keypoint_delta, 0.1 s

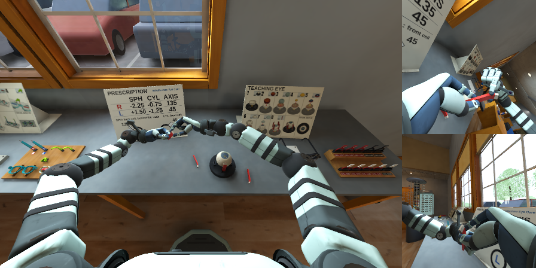R -114 419 375, -82 40 -40, -56 -48 67, 3, tips 13 28 104, 13 50 106, 6 37 55, -8 34 49. L -141 455 386, 79 -28 -54, -61 -30 -73, 0, tips 12 -28 104, 14 -43 105, 6 -38 54, -8 -35 48. Base. Head 0 49. Camera 648, 0 75 66, 100 0 0

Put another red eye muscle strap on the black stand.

R500500500498498503503502497t501507498i501493498m500501500r500500500 L500500500497498496504502504t501504500i499490499m500500501r500500501
